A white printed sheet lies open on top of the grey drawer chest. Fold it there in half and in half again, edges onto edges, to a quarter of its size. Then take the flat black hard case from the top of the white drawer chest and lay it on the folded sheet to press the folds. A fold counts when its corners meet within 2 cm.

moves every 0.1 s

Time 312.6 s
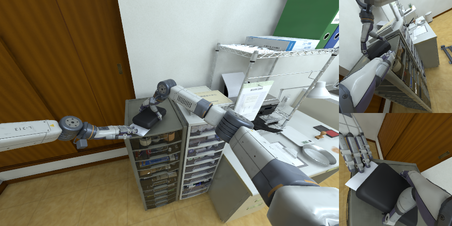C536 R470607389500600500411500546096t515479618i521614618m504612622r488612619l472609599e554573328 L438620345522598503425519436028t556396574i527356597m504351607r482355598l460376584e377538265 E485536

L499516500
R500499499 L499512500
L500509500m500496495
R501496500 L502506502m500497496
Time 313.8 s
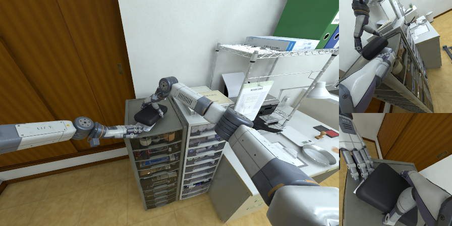C536 R473605392500600500411500546096t515479618i521614618m504612622r488613620l472609599e554572328 L444624352523597503425520436031t556396574i527356597m504343596r483354595l460376584e382543273 E485536

R502499504 L505500506m500502503r500502502
L503500503m500506509
Lm500505507r499502503
Lm500502503r499502503
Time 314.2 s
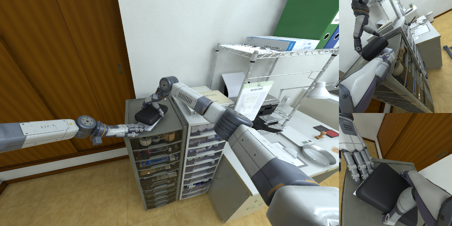C536 R473605393500600500411500546096t515479618i521614618m504612622r488613620l472609599e553571328 L445624353523597503425520436030t556396574i527356597m504346600r482355596l460376584e383544274 E485536

L500501500
Lm501501502
hold
Lm501502503
R501500501
hold
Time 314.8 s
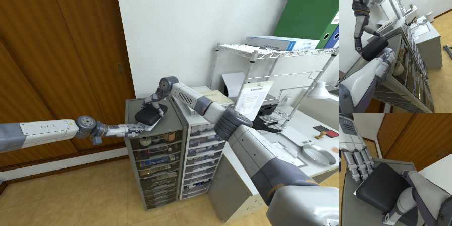C536 R473605393500600500411500546096t515479618i521614618m504612622r488613620l472609599e553571328 L445624354523597504425520436030t556396574i527356597m504346601r482355597l460376584e383544274 E485536

Lr499502502
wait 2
R500502500 Lr499502502
R500505500 Lm500502502
R500507500
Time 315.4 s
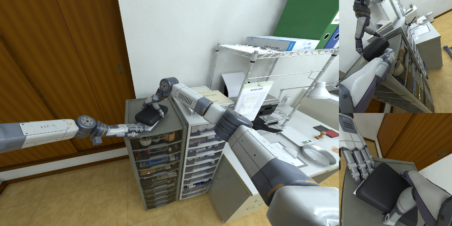C536 R473606393500600500411500546096t515479618i521614618m504612622r488613620l472609599e553572328 L445624354523597504425520436030t556396574i527356597m504346602r482355597l460376584e383544274 E485536

R500506500
hold
Lm501502503
L499499498
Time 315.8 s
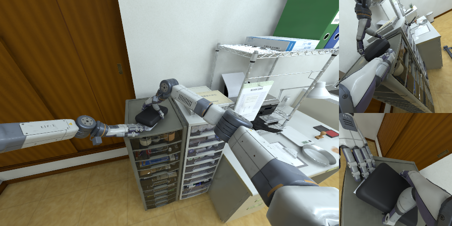C536 R473608393500600500411500546096t515479618i521614618m504612622r488613620l472609599e553573328 L445624354523597504425520437030t556396574i527356597m504346602r482355597l460376584e383544274 E485536

L498495498m501503503
L497491496m501501501
L496487495m500501500r500499500
L493483493m499499498r501498499
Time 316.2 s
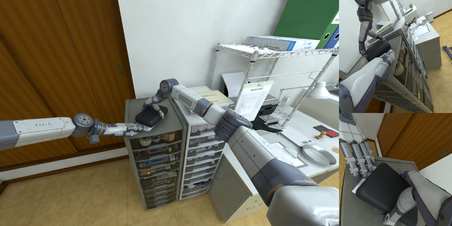C536 R473608393500600500411500546096t515479618i521614618m504612622r488613620l472609599e553573328 L444620352523597503425519436029t556396574i527356597m505348604r482356598l460376584e382541272 E485536

L490479490r501499499
R500501500 L486475486m500499499r500499498
R499503500 L482472481m500499499r500499498
R500505499 L477472478r500500499e481486469
